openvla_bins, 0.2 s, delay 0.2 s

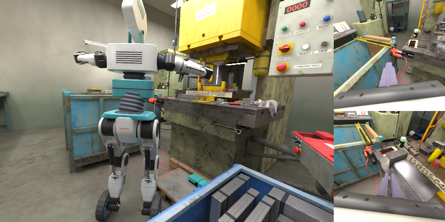R 140 -329 1501, -12 49 87, 99 7 10, 9. L -399 -415 1513, 21 37 91, 96 8 -26, 0. Base. Camera 890, 4 -99 -16

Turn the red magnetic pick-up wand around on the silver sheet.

153 140 110 114 150 142 30 128 128 128 128 128 128 1 128 128 128
